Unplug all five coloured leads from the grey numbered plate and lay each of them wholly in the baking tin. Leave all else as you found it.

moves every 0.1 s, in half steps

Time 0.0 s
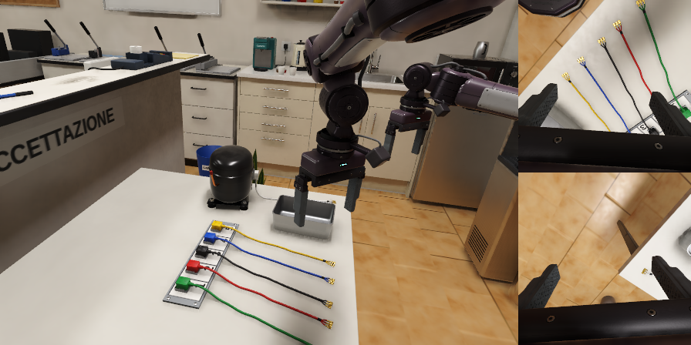C526 R605587467500600500412500452110e676543411 L536587384500600500412500452110e531491315

R504498498 L504498498500500500460
L497500503503496503460
L488500512507490506460
L476502520511484510500
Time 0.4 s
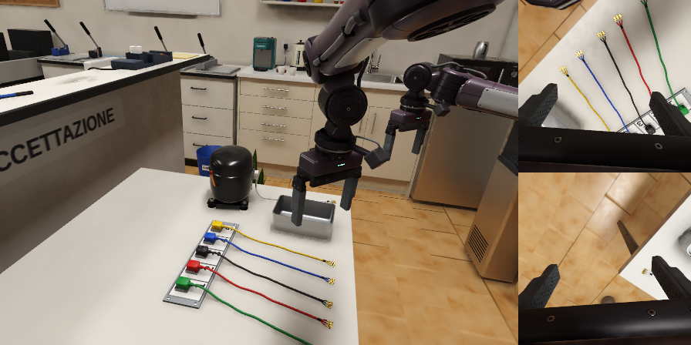C526 R605587467500600500412500452110e676543411 L534587386497600504415500447106e531490315

L467504528517476512500
L465504534519474513460
L463504534518474516460
L467504530517476514470
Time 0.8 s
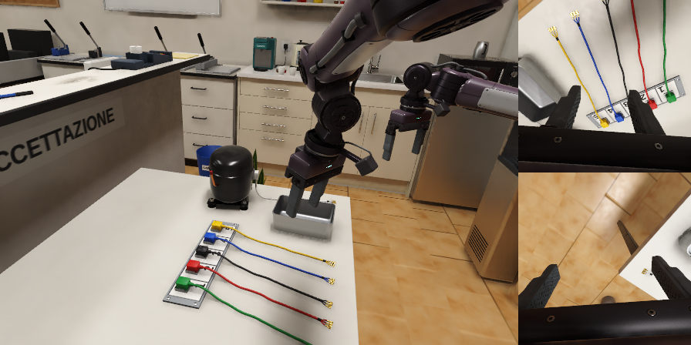C526 R605587467500600500412500452110e676543411 L526588392486598514426499433055e531490314

L476504524514482511500
L486500513508488507500
hold
hold
hold
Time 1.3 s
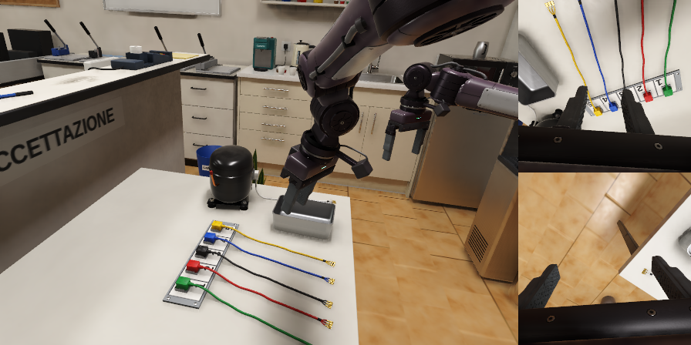C526 R605587467500600500412500452110e676543411 L522589395480596518432500426040e531491314

hold
hold
L505498498
hold
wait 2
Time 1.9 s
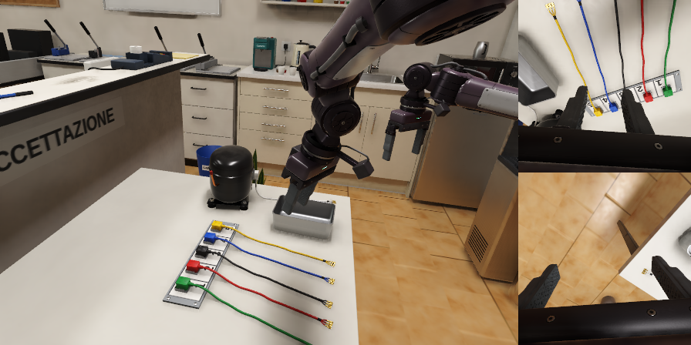C526 R605587467500600500412500452110e676543411 L523589395480596518432500426040e531491314

L502496504503500501500
L496494520505500502500
L484490542510500507500
L474486569514498511500
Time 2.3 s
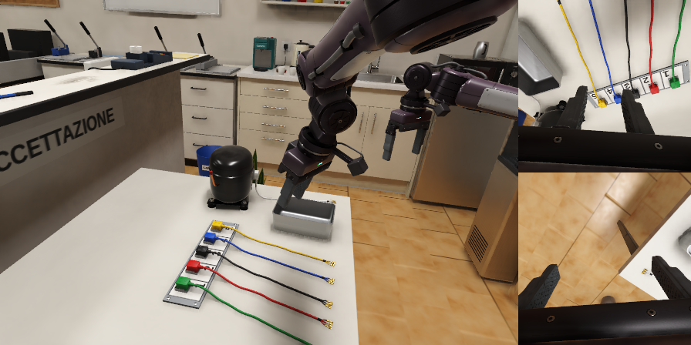C526 R605587467500600500412500452110e676543411 L520588402476594523432501426040e531492315

L463480589518496516500e507552530
L454472602520492520500e512564536
L449470602520488520500e518568545
L445466597520482520500e522570549
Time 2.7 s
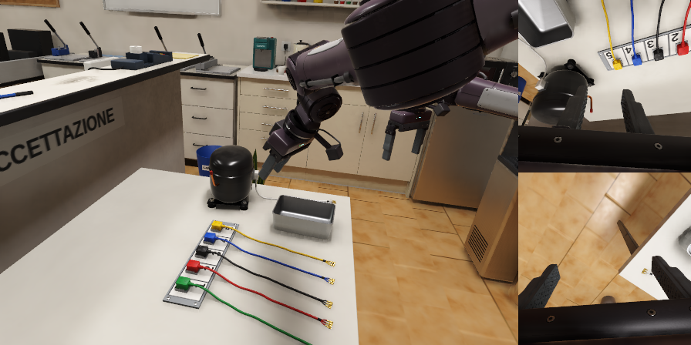C526 R605587467500600500412500452110e676543411 L509582424462586534438503422040e534505323

L444472580516476515500e529572550
L448482561511472510500e535570554
L456496538505468506500e542566554
L466512517500468500500e545562552
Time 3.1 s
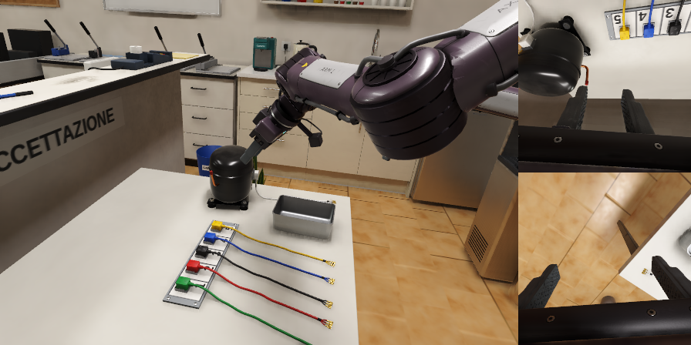C526 R605587467500600500412500452110e676543411 L497580436450581529456505410040e541520334

L481524502496470495500e546554547
L493534490492472493500e544544544
R502498499 L506538484489476490500e540534539
L512534483491482489500e532526532
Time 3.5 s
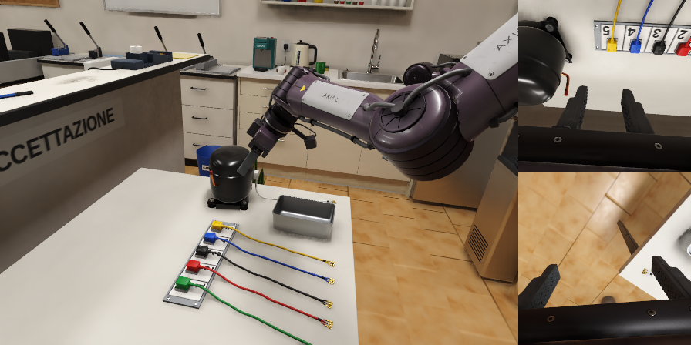C526 R605587467500600500412500452110e676543411 L496588434452587514475502403040e551530343

L513524485494488492500e521516521
L509514491496494495500e511508515
hold
L504498498
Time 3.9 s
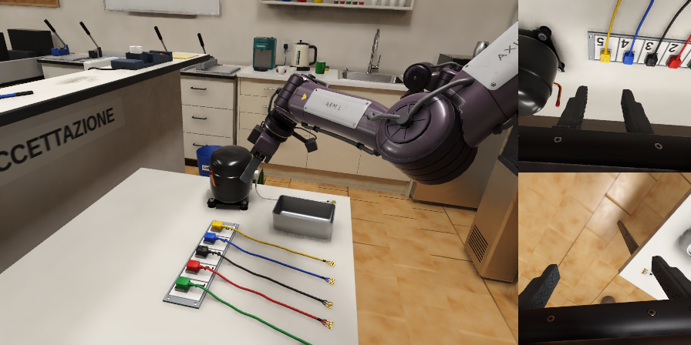C526 R605587467500600500412500452110e676543411 L497591433454588510479500402040e554533345

hold
hold
R504500498
R504510498e496508502 L502506499e498506505
R504524498e495522504 L502522499e498522505
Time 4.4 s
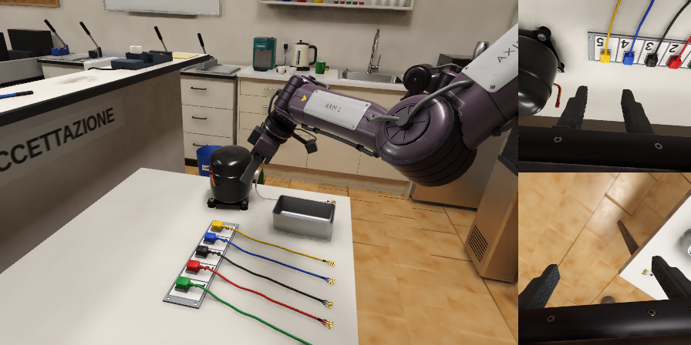C526 R605589467500600500412500452110e676544411 L497593433454588510479500402040e554534345

R502536499e495534504 L504536498e498534505
R503546501e496538502 L504546498e498538505
R504548500e496538502 L502546499e498538505
R504544498e496538502 L502540499e499538507
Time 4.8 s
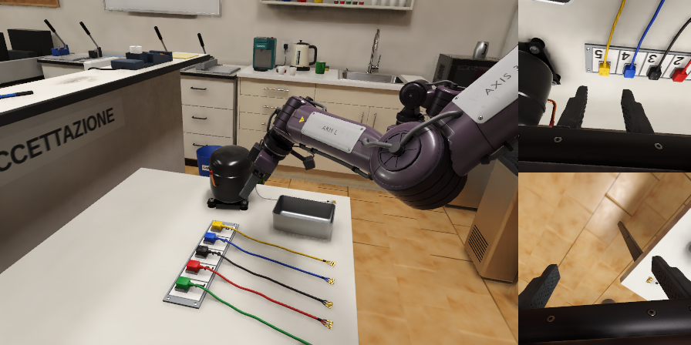C526 R605599467500600500412500452110e676552411 L497603433454588510479500402040e554542345

R502536499e495538504 L504534498e499538507
R502536499e495538504 L504536498e499538507
R504538498e497538503 L502538499e499538507
R504538498e497538503 L502536499e499538507
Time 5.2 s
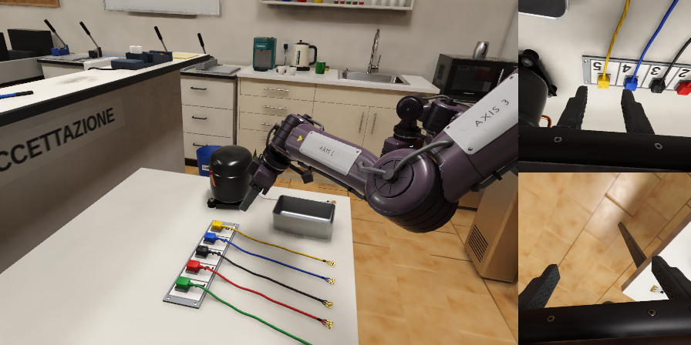C526 R605608467500600500412500452110e676561411 L497612433454588510479500402040e554551345

R502532499e495538504 L504532500e501540506
R502522499e495534504 L504520498e501536506
L504506498
hold
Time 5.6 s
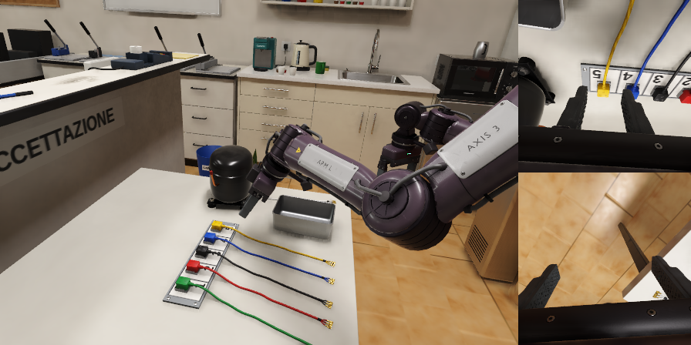C526 R605612467500600500412500452110e676568411 L497616433454588510479500402040e554558345

hold
R504500498
hold
L494500501
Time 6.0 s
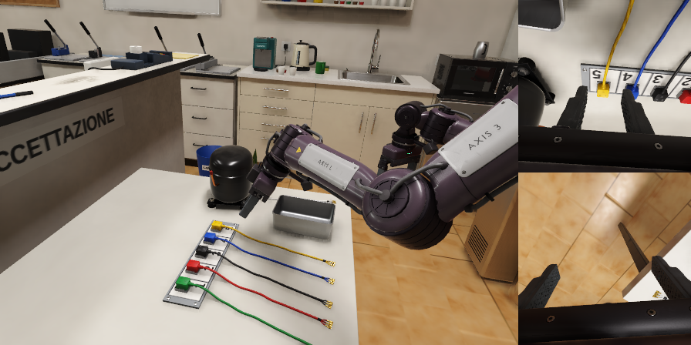C526 R605612467500600500412500452110e676568411 L497616433454588510479500402040e554558345

L474506505
L454514510
L438524513
L433532513
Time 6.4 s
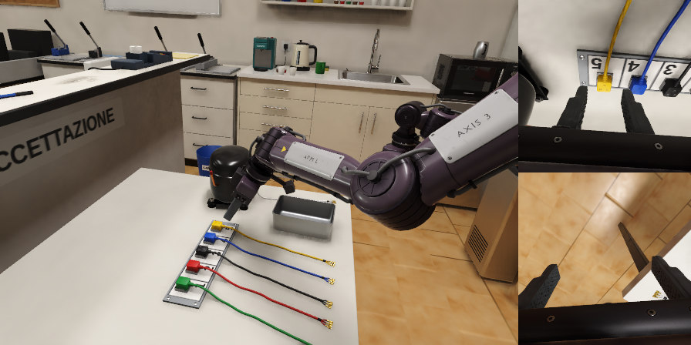C526 R605612467500600500412500452110e676568411 L485621435454588510479500402040e551554351

L449540510
L469540505
L484534503
L492524501
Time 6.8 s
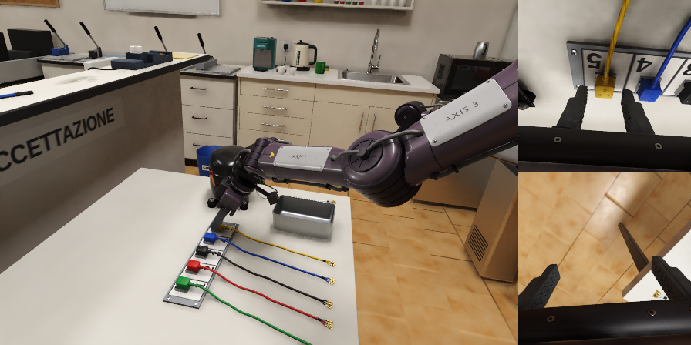C526 R605612467500600500412500452110e676568411 L478629437454588510479500402040e549550360

L500510500
hold
hold
L504498498500498500460
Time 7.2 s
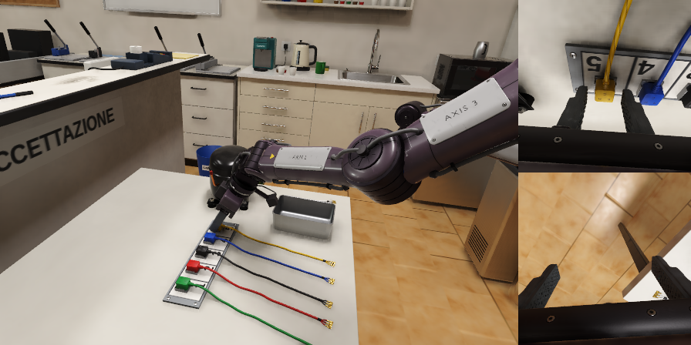C526 R605612467500600500412500452110e676568411 L478630437454588510479500402040e550550361

hold
L504496498
hold
hold
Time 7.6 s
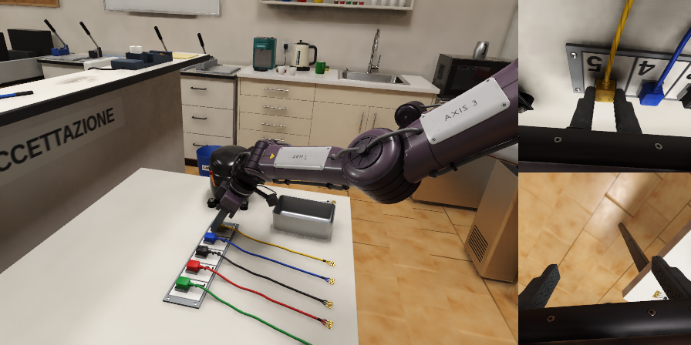C526 R605612467500600500412500452110e676568411 L478630437454588510480500402022e550550361

hold
hold
L504488498
L504478498
L504462498
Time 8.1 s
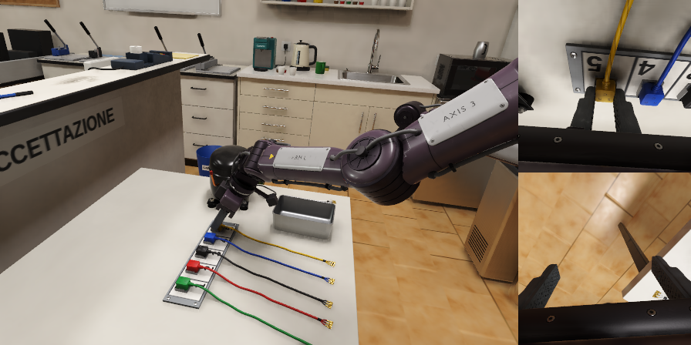C526 R604612468500600500412500452110e676568411 L478630437455589509479500402021e550550361

L504446498
L509424496503500507500
L517408494504500514500
L535428484501500513500
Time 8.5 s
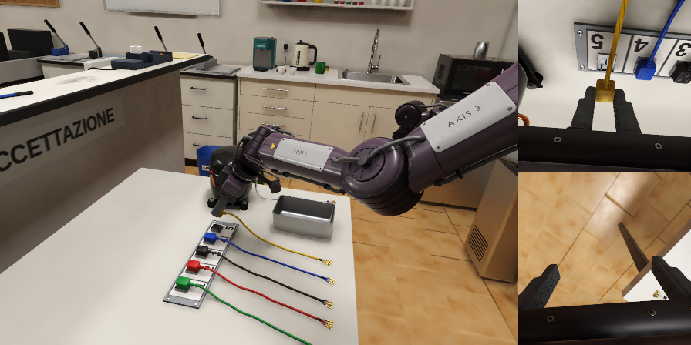C526 R605612467500600500412500452110e676568411 L478620437452587510479500402021e548551354

L536428488504500514500e497508451
L542422490507502515500e496506447
L546412490509502516500
L548406489511504515500
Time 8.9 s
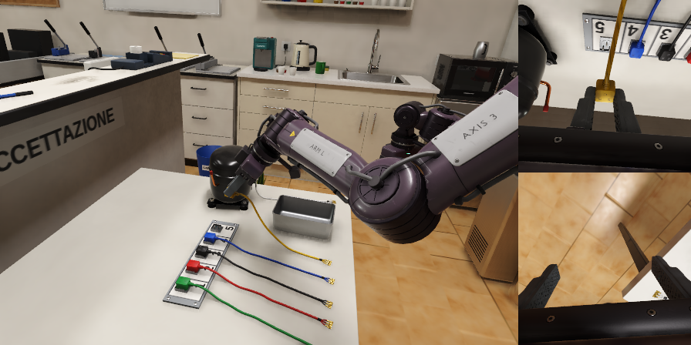C526 R604612468500600500412500452110e676568412 L488601434442580516478503402021e548553341

L547404492515506513500
L541410494517506512500
L536418497516508510500
L531428501517508508500
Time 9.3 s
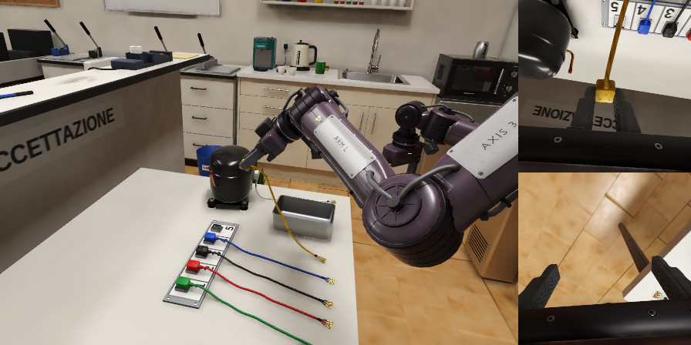C526 R605612467500600500412500452110e676568411 L497581433436572528472512405021e550555332

L531436501518508505500
L529438502517510503500
L528438505515510504500e507506492
L523438512515510504500e503502501
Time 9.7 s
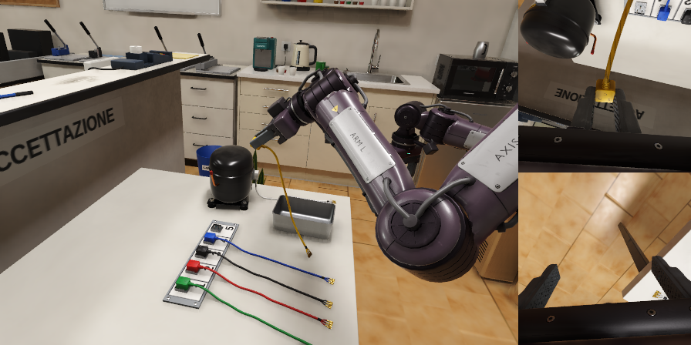C526 R605612467500600500412500452110e676568411 L502567434436565541465523409021e553556328

L517440519517510503500e506506513
L509438529516510502500e503510527
L501432541517512503500
L498434549516512502500
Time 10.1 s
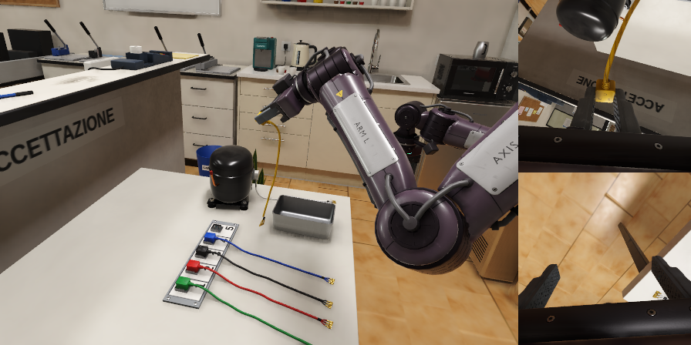C526 R605612467500600500412500452110e676568411 L504554441439558554457533416021e554558333

L498436554518510501500
L507444550517510499500
L518456540514510496500
L529470526511510495500
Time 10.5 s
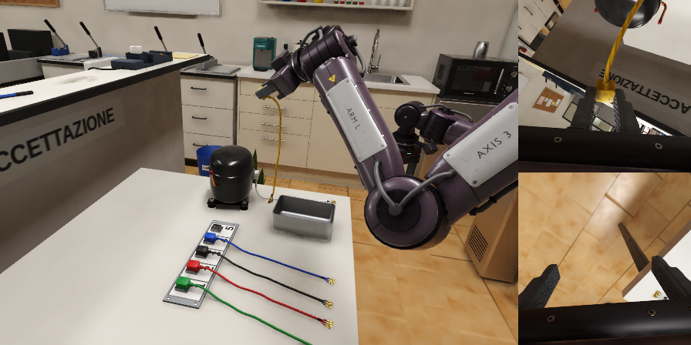C526 R605612467500600500412500452110e676568411 L504543450443552564452542423021e554558344

L542482514510510493500
L546492504508508494500
L540498497505504496500
L527498497501502497500
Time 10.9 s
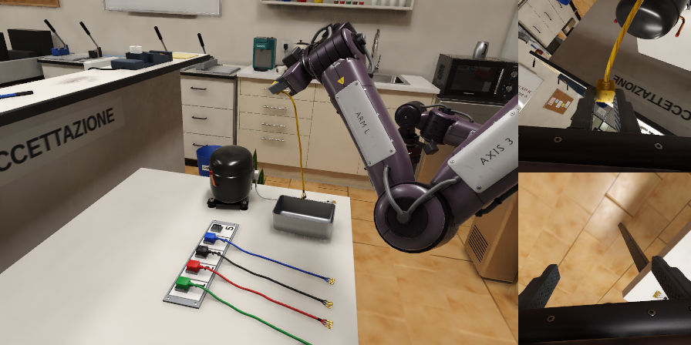C526 R605612467500600500412500452110e676568411 L513540453450550571449550430021e559562346

hold
hold
hold
hold
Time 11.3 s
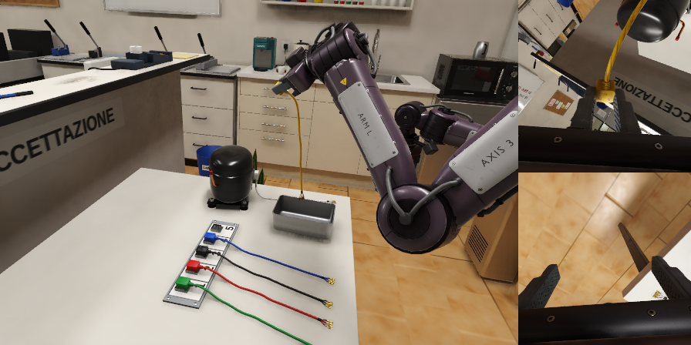C526 R605612467500600500412500452110e676568411 L514540453451550571449550430021e560562347

hold
hold
hold
L504498498
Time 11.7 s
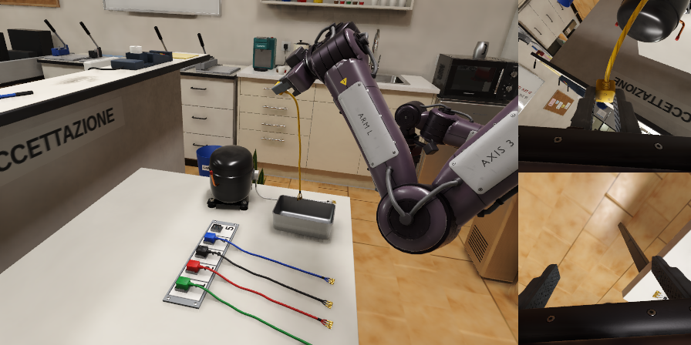C526 R605612467500600500412500452110e676568411 L514540453451550571449550430021e560562347

hold
hold
hold
hold
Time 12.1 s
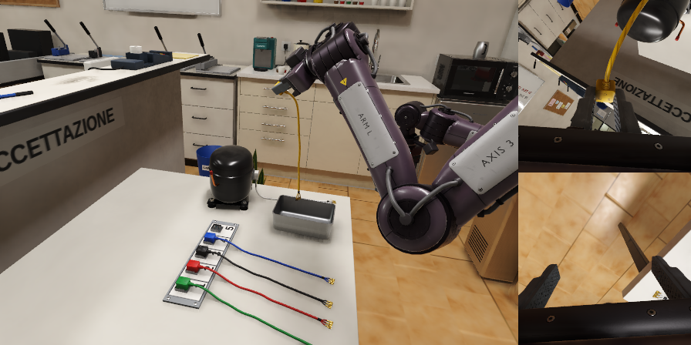C526 R605612467500600500412500452110e676568411 L514540453451550571449550430021e560562347

hold
hold
hold
hold
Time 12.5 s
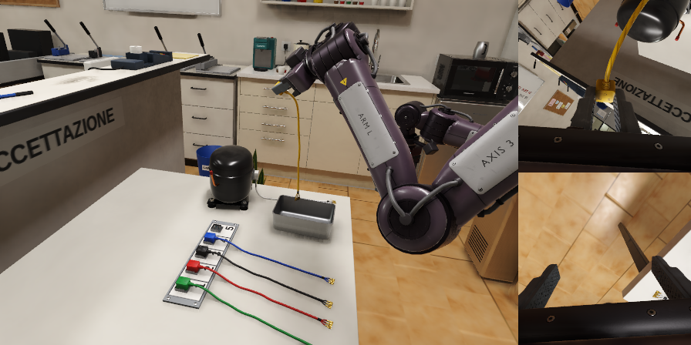C526 R605612467500600500412500452110e676568411 L514540453451550571449550430021e560562347

hold
hold
hold
hold
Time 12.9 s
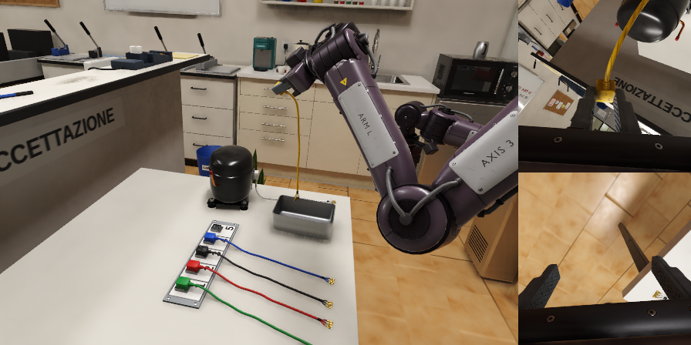C526 R605612467500600500412500452110e676568411 L514540453451550571449550430021e560562347

hold
hold
L496508495
L488520492497500499500
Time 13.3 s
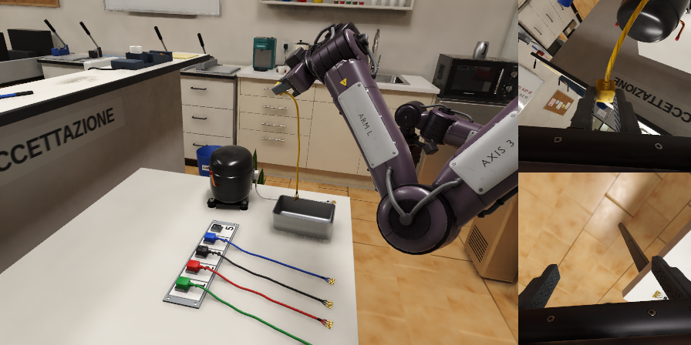C526 R605612467500600500412500452110e676568411 L514540453451550571449550430021e560562346

L480530489493500499500e487494486
L476538487491500500500
L478550486490500498500
L487556486490498498500
